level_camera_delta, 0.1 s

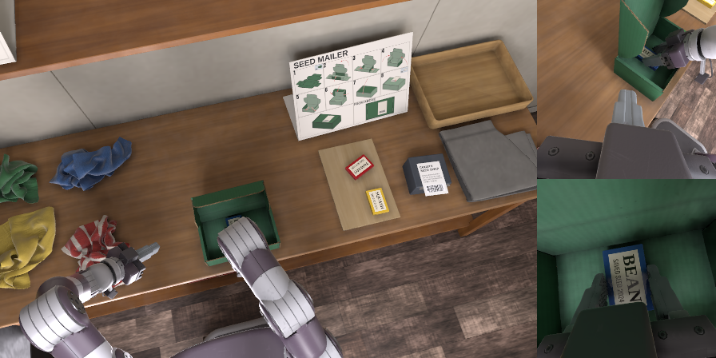R -107 1358 361, -15 80 57, 97 0 26, 53. L -323 1190 262, 56 62 55, 70 -1 -71, 0. Base. Camera 1390, 0 93 37, 100 0 0

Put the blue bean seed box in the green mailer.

R500506501500500500495 L500500500500500500500 B500500500
